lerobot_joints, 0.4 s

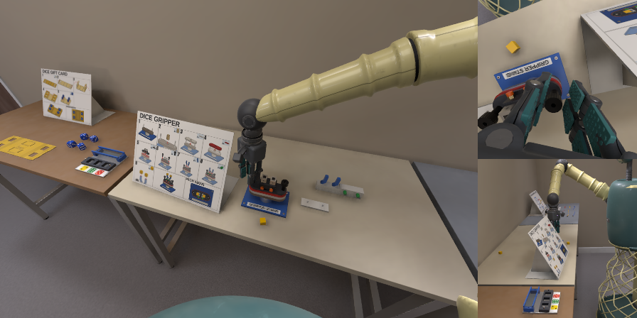R joints 128 23 56 117 -64 -62 -56, 604 10 133, 0 0 -100, 74 67 0, 29. Torso joints 596. Base. Camera 135 7 604, 76 7 -65, 9 -100 0
{"j1.pos": 127.7, "j2.pos": 23.3, "j3.pos": 55.7, "j4.pos": 117.0, "j5.pos": -63.9, "j6.pos": -62.0, "j7.pos": -55.8, "grip.pos": 26, "t1.pos": 596.4, "forward.pos": 0.0, "left.pos": 0.0, "turn_left.pos": 0.0}

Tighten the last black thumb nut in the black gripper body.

{"j1.pos": 123.0, "j2.pos": 27.5, "j3.pos": 61.2, "j4.pos": 118.4, "j5.pos": -68.4, "j6.pos": -67.2, "j7.pos": -98.0, "grip.pos": 26, "t1.pos": 597.1, "forward.pos": -0.1, "left.pos": 0.0, "turn_left.pos": 0.0}
